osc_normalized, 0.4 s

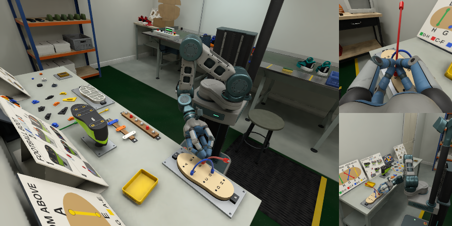R 478 161 89, 60 74 -31, 41 -62 -67, 9, tips 0 -13 157, 13 0 157, 0 14 158, -13 0 157. Base. Camera 982 288 609, -70 -43 -57, -56 82 7

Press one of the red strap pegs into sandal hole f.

[-0.002, 0.006, -0.032, 0.000, 0.000, 0.000, 0.90, 0.000, 0.000, 0.000, 0.000, 0.000, 0.000, 0.000, 0.000, 0.000, 0.000, 0.000, 0.000, 0.000, 0.000, 0.000]
